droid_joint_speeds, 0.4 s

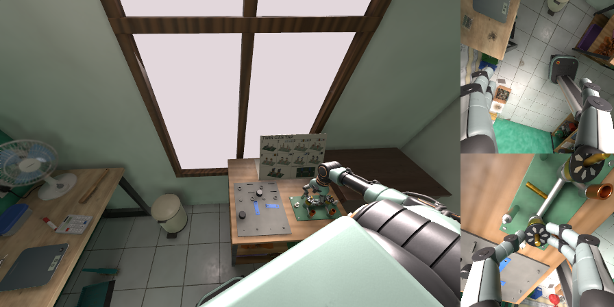R joints -20 59 76 64 -67 154, 296 -603 98, -5 0 -100, -97 -22 5, 31, tips 0 -26 145, 12 21 146, -12 23 147. L joints 25 82 114 -87 115 -63, 389 452 521, 1 -1 -100, 0 -100 1, 126, tips 0 75 145, 12 -74 147, -12 -74 147. Torso joints 899. Base. Head -26 46. Camera 125 -35 862, 63 -30 -72, -43 -90 0

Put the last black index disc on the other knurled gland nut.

[0.03, -0.04, -0.03, -0.04, -0.01, -0.02, 0.87, 0.000, -0.007, 0.004, 0.000, 0.005, 0.003, 0.000, 0.005, 0.002, 0.00, 0.00, 0.00, 0.00, 0.00, 0.00, 0.00, 0.000, 0.000, 0.000, 0.000, 0.000, 0.000, 0.000, 0.000, 0.000, 0.000, 0.000, 0.000, 0.000, 0.00, 0.00]
